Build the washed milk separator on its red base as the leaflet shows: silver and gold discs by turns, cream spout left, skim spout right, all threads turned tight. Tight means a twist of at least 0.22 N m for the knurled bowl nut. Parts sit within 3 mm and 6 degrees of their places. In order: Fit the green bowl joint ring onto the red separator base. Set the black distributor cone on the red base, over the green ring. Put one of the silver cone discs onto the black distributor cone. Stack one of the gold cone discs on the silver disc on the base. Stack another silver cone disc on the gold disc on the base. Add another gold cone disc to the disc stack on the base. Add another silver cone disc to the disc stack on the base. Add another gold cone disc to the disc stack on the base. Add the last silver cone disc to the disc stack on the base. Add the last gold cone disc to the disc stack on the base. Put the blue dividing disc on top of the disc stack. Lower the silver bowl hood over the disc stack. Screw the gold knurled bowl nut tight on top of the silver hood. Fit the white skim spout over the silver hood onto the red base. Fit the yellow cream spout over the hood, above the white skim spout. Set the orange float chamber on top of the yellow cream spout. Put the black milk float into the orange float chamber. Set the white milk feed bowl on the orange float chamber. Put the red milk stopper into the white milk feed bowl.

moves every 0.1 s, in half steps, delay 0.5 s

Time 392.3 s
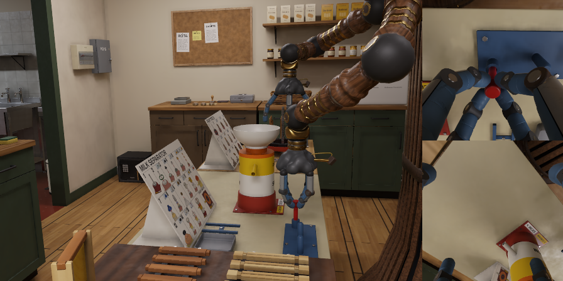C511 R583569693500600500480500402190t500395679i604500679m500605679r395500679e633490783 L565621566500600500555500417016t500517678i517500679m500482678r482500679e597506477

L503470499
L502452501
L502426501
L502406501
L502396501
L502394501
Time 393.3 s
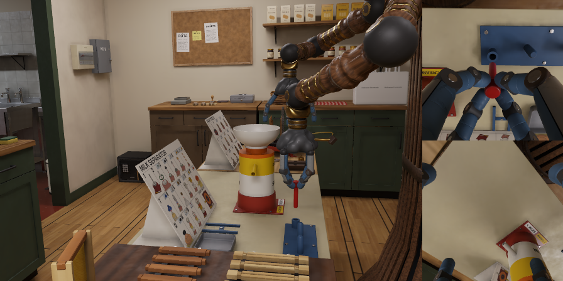C511 R583569693500600500480500402190t500395679i604500679m500605679r395500679e633490783 L565601566499600500555501417016t500517678i517500679m500482678r482500679e597498473

L497394514e477444500
L492398523e464446510
L484406539e443450528
L477418558
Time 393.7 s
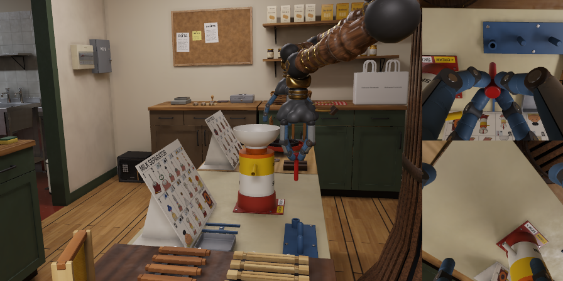C511 R583569693500600500480500402190t500395679i604500679m500605679r395500679e633490783 L565575566499600500555501417016t500517678i517500679m500482678r482500679e595481469

L468436576
L463452589501500498500
L461470596
L460486598e409498592
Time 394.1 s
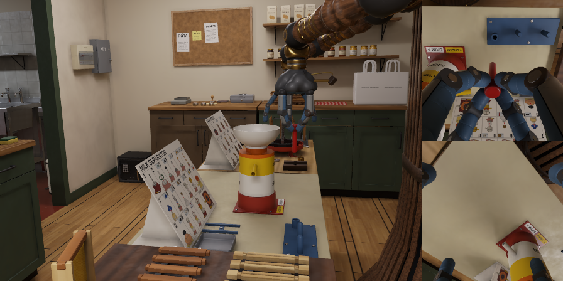C511 R583569693500600500480500402190t500395679i604500679m500605679r395500679e633491783 L563553571499600500555501417016t500517678i517500679m500482678r482500679e588469471

L460494598
L460496598
L461498596
L460502592
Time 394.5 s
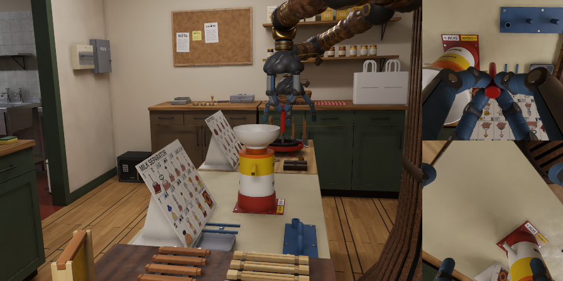C511 R583569693500600500480500402190t500395679i604500679m500605679r395500679e633491783 L555542589500600500555500417016t500517678i517500679m500482678r482500679e568466486

L468522578e459512577
L476542559
L486548533
L495542509
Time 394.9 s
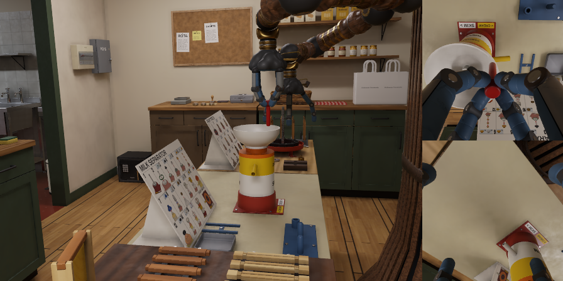C511 R583569693500600500480500402190t500395679i604500679m500605679r395500679e633491783 L545541611501600499555499417016t500517678i517500679m500482678r482500679e551467507

L501526496
hold
hold
hold
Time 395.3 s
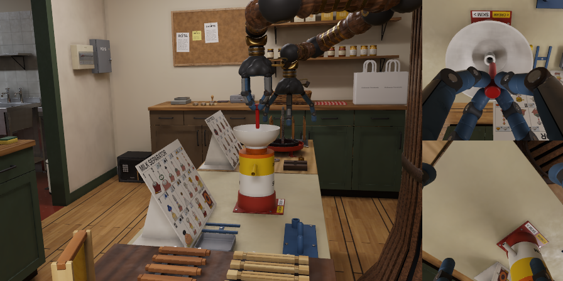C511 R583569693500600500480500402190t500395679i604500679m500605679r395500679e633491783 L539549625501600499555499417016t500517678i517500679m500482678r482500679e545471521

L502506501
L501514503
L502516501
L503514499
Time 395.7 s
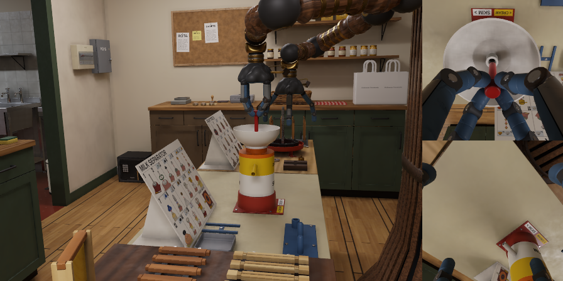C511 R583569693500600500480500402190t500395679i604500679m500605679r395500679e633491783 L539552624500600500555500417016t500517678i517500679m500482678r482500679e545473521

L503514497
L503516497
L501520498
L501522498
